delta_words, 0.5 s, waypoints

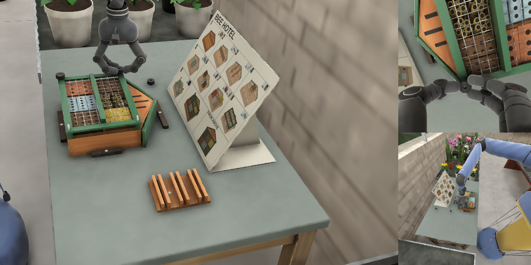R -194 662 1176, 0 100 1, -100 0 2, 12, tips 0 -20 158, 15 15 159, -15 15 160. Base. Camera 754, 4 60 80, 100 -7 0

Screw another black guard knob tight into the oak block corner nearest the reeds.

R left 2 near 2 cw 56 tipleft 1 close 12t500506497i500495498m500494497 B500501500
